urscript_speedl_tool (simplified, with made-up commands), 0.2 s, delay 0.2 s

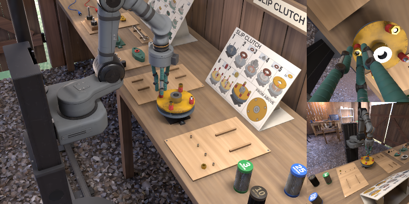R 27 910 1291, 1 100 0, 82 -1 57, 24. Base. Camera 1027, 0 60 80, 100 1 0

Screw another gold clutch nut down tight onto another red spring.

speedl(in_tool([0.002, -0.002, 0.000, 0.00, -0.01, -2.07]), a=5)
rq_move(207)
set_base([0.000, 0.000, 0.00])
